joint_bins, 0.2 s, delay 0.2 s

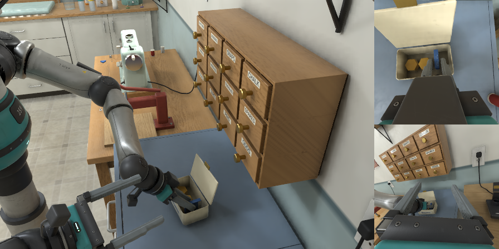R joints -26 16 46 134 -87 55 -24, 347 -293 1147, 92 39 -7, 33 -86 -40, 80. L joints 66 -6 -105 71 -149 78 -76, 469 -104 903, 60 10 -79, 17 -99 0, 22. Torso joints 359. Camera 346 -697 1577, 17 82 -55, 98 -22 -2

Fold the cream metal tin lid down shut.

128 129 128 129 128 128 129 255 140 138 135 152 132 138 122 47 127
